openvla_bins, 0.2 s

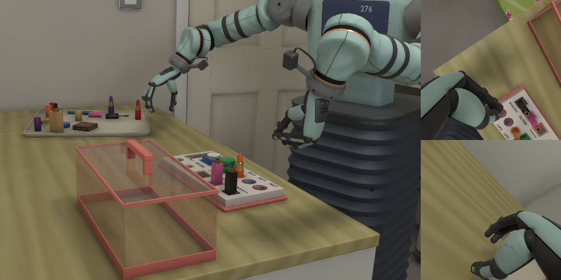R -134 -88 1379, -3 97 26, -95 6 -32, 42, tips 12 12 104, 20 67 105, 5 67 105. L 122 -8 894, -61 27 75, -30 -95 10, 0, tips 10 -34 103, 18 -39 104, 3 -41 105. Base. Camera 1195, 4 -96 -27

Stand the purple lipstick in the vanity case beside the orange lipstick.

108 119 158 128 149 133 133 128 128 128 128 128 128 128 128 128 128 128 128 128 128 128 0 128 128 128 128 128 128 128 128 128 128 128 128
